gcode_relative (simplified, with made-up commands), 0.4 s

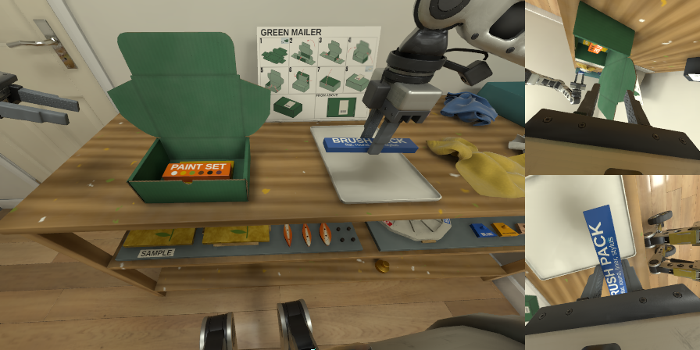R 381 -276 931, 0 0 -100, -99 16 0, 33. L 487 311 988, 16 -89 -42, 98 18 0, 44. Base. Head -8 46. Camera 120 -12 1142, 69 -10 -72, -15 -99 0

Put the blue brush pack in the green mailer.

T1 G91 G1 X23.2 Y106.1 Z-2.3 A0.1 B-0.1 C1.6 S27.1
